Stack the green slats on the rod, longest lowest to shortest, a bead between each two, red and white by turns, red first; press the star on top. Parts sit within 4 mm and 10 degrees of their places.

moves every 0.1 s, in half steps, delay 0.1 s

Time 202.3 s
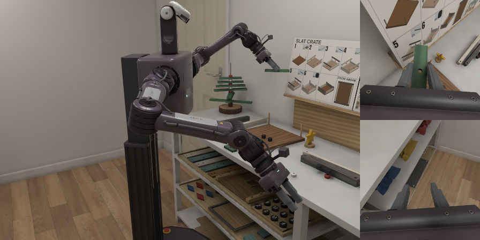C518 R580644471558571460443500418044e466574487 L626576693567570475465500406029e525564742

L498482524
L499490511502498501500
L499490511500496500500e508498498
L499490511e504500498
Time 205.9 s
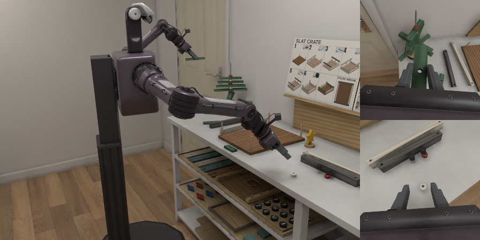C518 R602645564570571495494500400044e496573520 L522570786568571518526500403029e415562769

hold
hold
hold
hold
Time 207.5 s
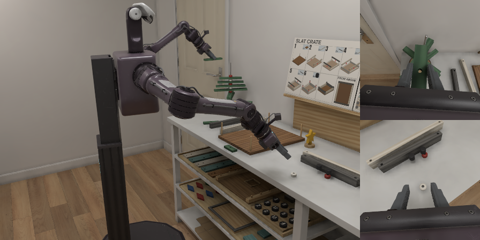C518 R602645564571571495494500400044e496573520 L554574804566571525536499407029e446559770

L567504536503492499500
L548500525
L526498515501496498500
L509496508
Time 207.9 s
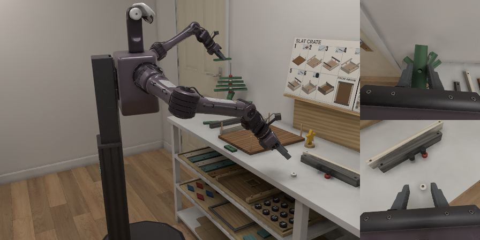C518 R602645564571571495494500400044e495573520 L570576811564571529541500409029e462556765

hold
hold
hold
R504510498 L506502497
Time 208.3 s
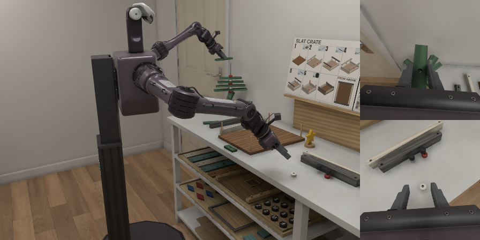C518 R602644564571571495494500400044e495573520 L571576813564571530542500409029e464555764

R512524495 L518504492
R522546494 L535506487
R530562492 L545508486
R530568492 L539508488
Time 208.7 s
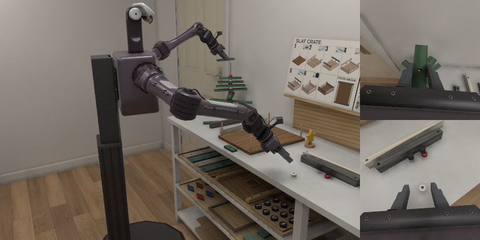C518 R605650563571571495493500400044e498576521 L575577812564571529542500409029e468554762

R524564490 L525504493
R512546495 L506504497
R501530498500500500460 L497508498
R497514501500500500460 L494512499
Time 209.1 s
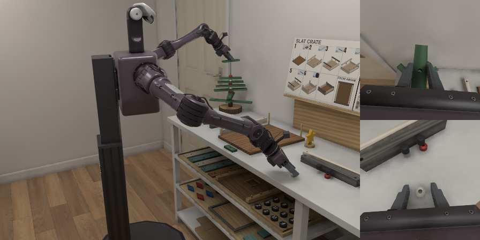C518 R611664562570571495494500400044e502582526 L582579810564571530542500409029e474553759

R497502501501500498460 L496520500
R497498501 L498538499
R498498499500500500500 L497556498
R498498499500500500466 L497566498
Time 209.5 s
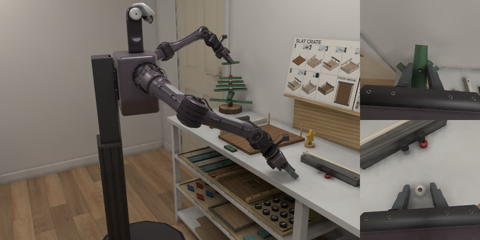C518 R611666562571571496494500400034e503583526 L582584810564571530542500409029e473557760

L497566498
L497550498
L497530498
L497514498
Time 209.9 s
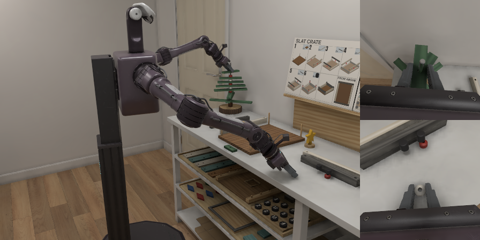C518 R611666562571571496494500400022e503583526 L582598810564571530542500409029e469564763

L497508498500500500515
L497506498
hold
L497500498
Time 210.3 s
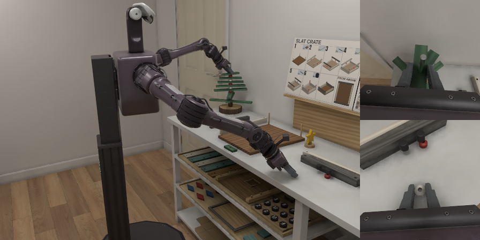C518 R611666562571571496494500400022e503583526 L582601810564571530542500409029e469565763

hold
hold
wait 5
R499498502
hold
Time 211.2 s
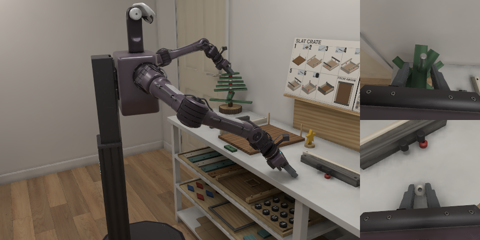C518 R611666562571571496494500400022e503583526 L582601810564571530542500409044e468565763

hold
hold
L487490495
L475480488e481492510
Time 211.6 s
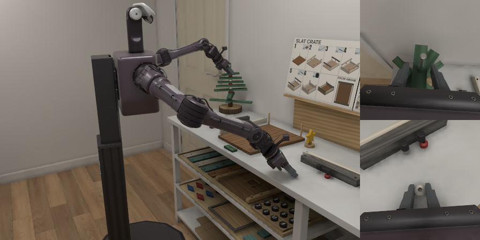C518 R611666562571571496494500400022e503583526 L582601810564571530542500409044e468565763

L456464480
L441454471500502500500
L435470461500504500500
L438496451500506500500
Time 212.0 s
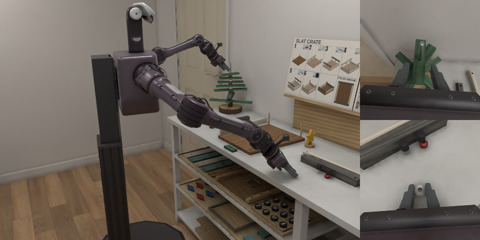C518 R611666562571571496494500400022e503583526 L572593805565571529541500409044e459564767

L447534443500510500500
L456562436500512500500
L458574432499512502500
L456574431497514501500
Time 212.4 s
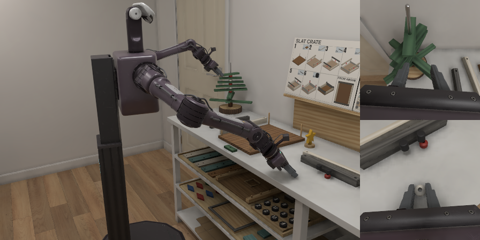C518 R611666562571571496494500400022e503583526 L561602792566570525535501406044e443567771

L456574431498514499500
L456572431500514500500
L458572432500514500500
L458572432498514499500
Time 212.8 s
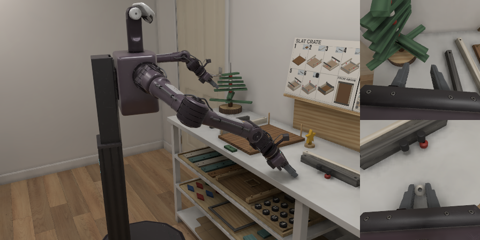C518 R611666562571571496494500400022e503583526 L552618777568571518525501403044e431568771

L455574433500514500500
L457572434500512500500
L457572434500512500500
L457572434500514500500
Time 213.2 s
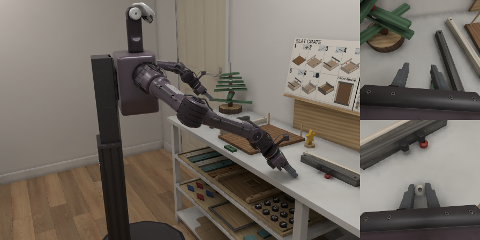C518 R611666562571571496494500400022e503583526 L543635762570571511516500401044e423567770

L459568438498512499500
L464562443498510499500
L473544459500508500500
L483526474500506500500
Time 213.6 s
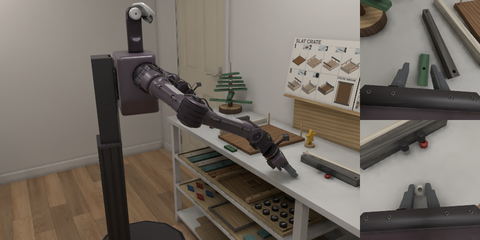C518 R611666562571571496494500400022e503583526 L535650749571571505507500400044e421568770

L491512488
hold
hold
hold
L504504500
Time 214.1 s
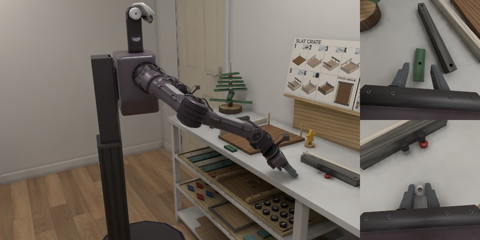C518 R611666562571571496494500400022e503583526 L534652747571571504506500400044e421568770

L513512501
L525526500
L534536501
L531542502
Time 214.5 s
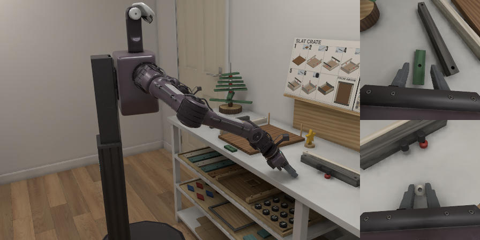C518 R611666562571571496494500400022e503583526 L537655747571571504506500400044e424571770

L522542501
L509532500e528514500
L500522500e516508500
L499508502e507506499
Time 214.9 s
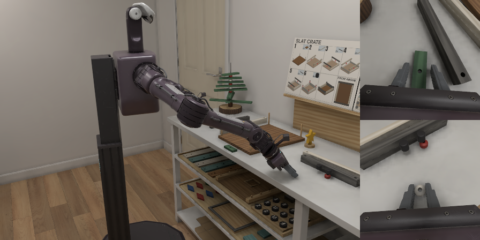C518 R611666562571571496494500400022e503583526 L542664747570571504505500400044e431577770

hold
hold
L498498499500502500460
L498498499500502500460
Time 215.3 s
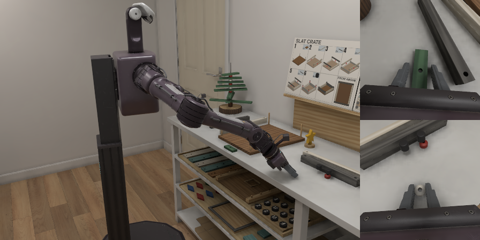C518 R611666562571571496494500400022e503583526 L543665747571571504505500400044e432577770

L498498499500500500460
hold
L498500499500500500467
hold
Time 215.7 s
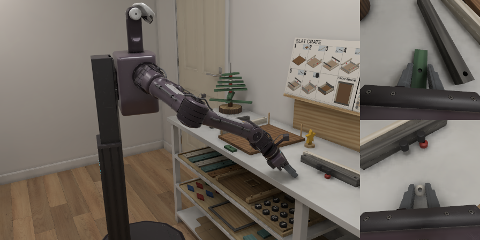C518 R611666562571571496494500400022e503583526 L543665747571571503505500400029e432577770

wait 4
R497486501 L497484501
R497468501 L499466502
R498442503 L501436503
R499422511500498500500 L504414505
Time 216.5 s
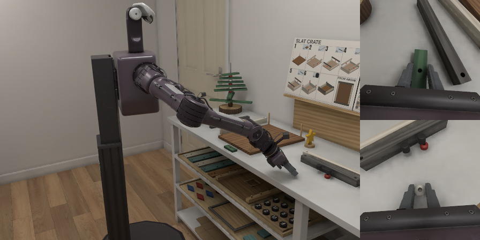C518 R611663562571571496494500400022e502582526 L543662747570571503505500400029e431576770

R501416535499490502500 L513402517
R501420558499484502500 L522400526500498500500
R502428577500480500500 L529400535
R504434587500476500500 L531400538
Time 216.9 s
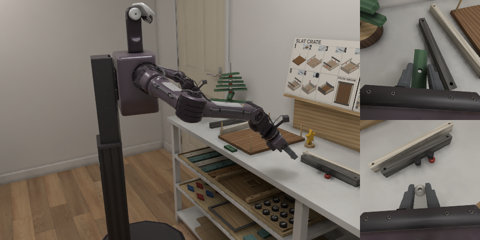C518 R611646570571571500500500400022e502578524 L546642751571571504505500400029e427570771

R501436588500476500500 L533400539
R502434586500476500500 L532400537
R501434588500476500500 L532400537500498500500
R501436588500476500500e541490530 L532400537
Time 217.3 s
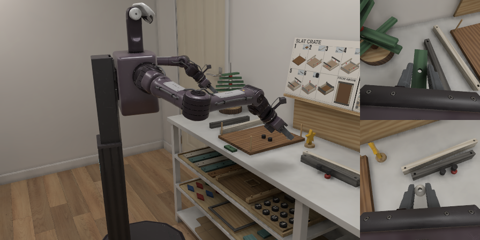C518 R612632589569571513518500402022e507577528 L553620759571571504506500400029e430568771

R502436586500476500500e541490533 L532402537
R500436585500476500500 L532402537
R499436587502476501500 L532400537500498500500
R500434585502476501500 L530402536
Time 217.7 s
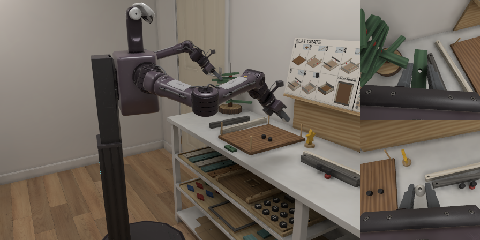C518 R612618608566571525536499407022e516576535 L560599768571571504506500400029e439567771

R500434585500476500500 L529406535
R498436584500476500500 L526414531e556460486
R498436584500476500500 L518436522
R497434586501476498500 L509458512503498499500
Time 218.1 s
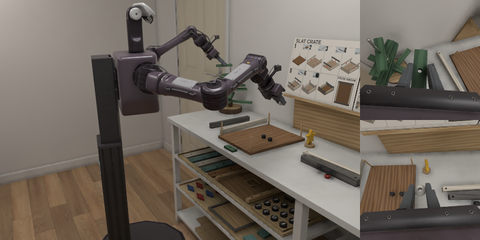C518 R613604627560571537553500415022e525573546 L567579775570571504507499400029e452561769

R497434586501476498500 L504480505
R498436584500476500500
R498436584500476500500
R498436584500476500500
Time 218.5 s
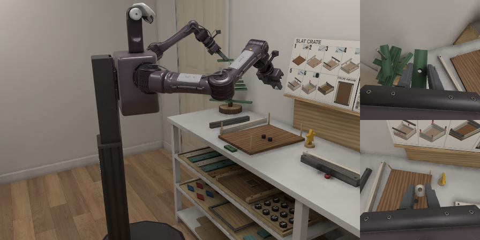C518 R613590647552571548567500426022e533566560 L569573777570571506508500400029e455558768

R498438577501478498500
R497444567501480498500
R497460546500486500500
R498476529500492500500
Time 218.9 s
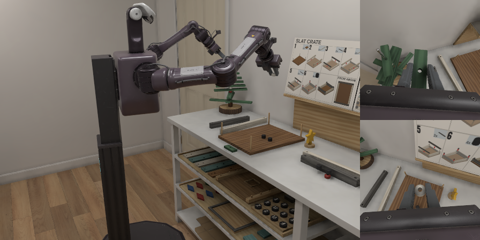C518 R613577664543571556579500439022e537557575 L569573778570571506508500400029e455558768

R499490511
R498494499
hold
hold
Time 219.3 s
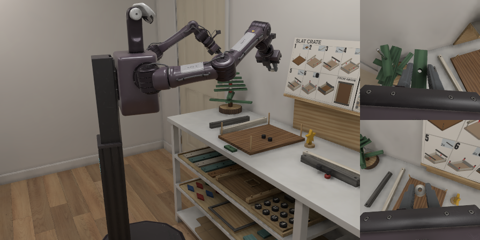C518 R613574669541571557581500442022e537554580 L569573778570571506508500400029e455558768

hold
hold
R496500495
hold
hold
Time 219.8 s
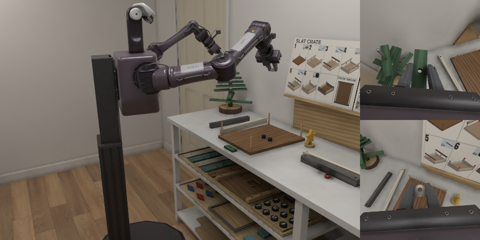C518 R613574668541571557581500442022e537554580 L569573778570571506508500400029e455558768

R498500496
hold
hold
B501502503
B505507514
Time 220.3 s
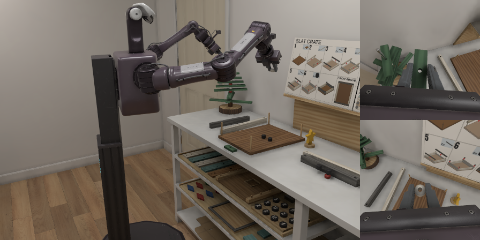C518 R613574668541571557581500442022e537554580 L569573778570571506508500400029e455558768

B511514528
B517520542
B521527554
B524532563
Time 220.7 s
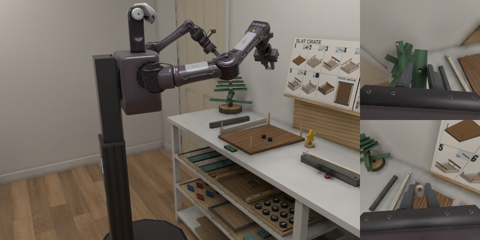C518 R612574687537570561586500448022e544554594 L560573793570571512516501401029e448558775

B526535568
B527536572
B527536571
B525534567
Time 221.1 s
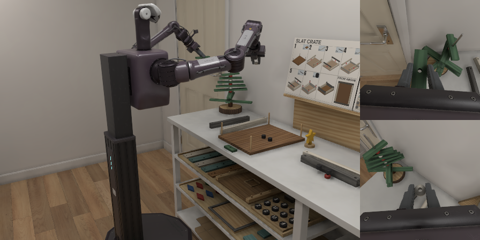C518 R605574742524571566594500467022e557554636 L532574835566571525536500407029e425558793

B523531561
B519525551
B515519539
B510512525
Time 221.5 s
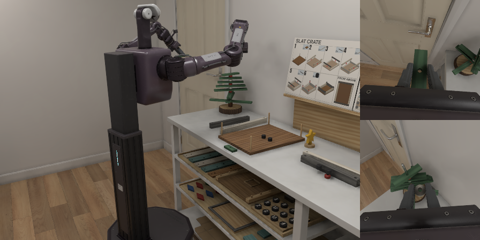C518 R587574789511571569599499485022e561554675 L499574867560571537552500415029e401558805

B504505512
hold
hold
hold
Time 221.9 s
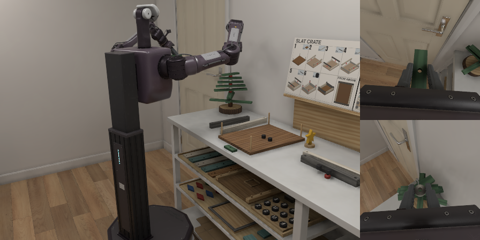C518 R582574799508571570599500490022e560554684 L490573873558571540556500417029e395558808

hold
hold
hold
hold
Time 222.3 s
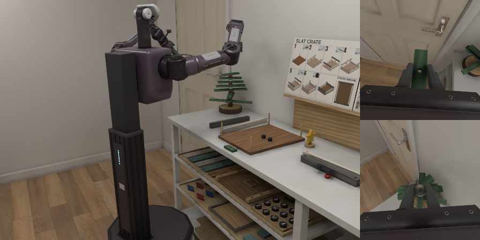C518 R582574799508571570599500490022e560554685 L490574873558571540556500417029e396558807

hold
hold
R496504502
R495510509
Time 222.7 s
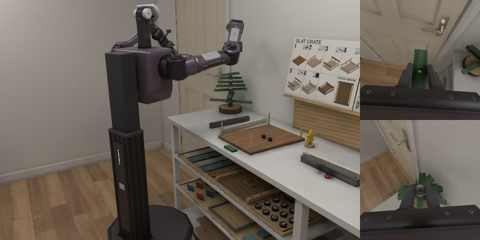C518 R582574799508571570599500490022e560554685 L490573872558571540556500417029e396558807

R494512510500498500500
R495510509
R496504502
hold
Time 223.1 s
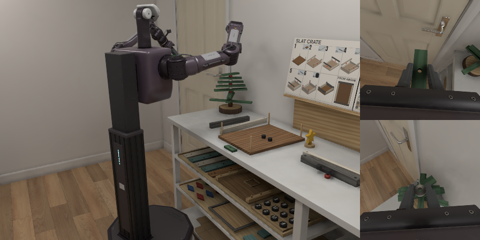C518 R581576802507571570600500491022e559555687 L490574873558571540556500417029e396558807

hold
hold
R500502504
R499504513
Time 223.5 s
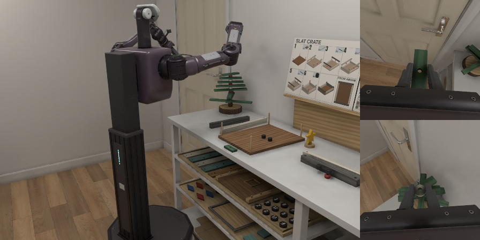C518 R581576802507571570600500491022e559555687 L490573872558571540556500417029e396558807

R498506524
R498508531
R499508527
R498504515
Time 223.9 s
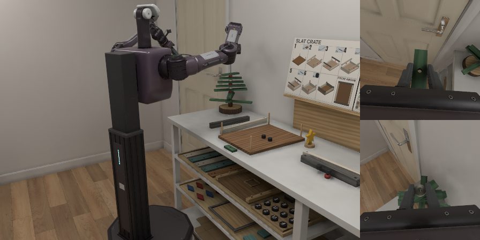C518 R581578808507571570600500491022e556554692 L490573873558571540556500417029e396558807

R500506504
R499510497
R498514495
R498518495
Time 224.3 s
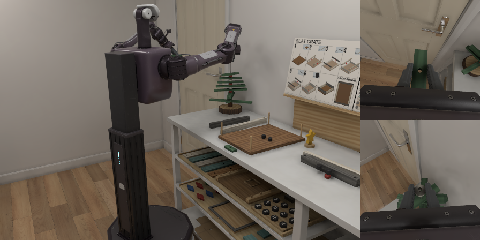C518 R581580811507571570600500491022e555554694 L490573873558571540556500417029e396558807

R500530496
R498544495
R498554496502500501500
R500556496
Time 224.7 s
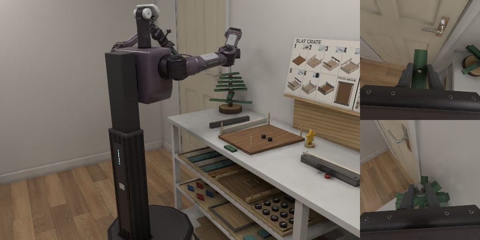C518 R581587811507571570600500491022e557558693 L490573873558571540556500417029e396558807

R500544496
R498526495
R498514495
R499508497500500500522
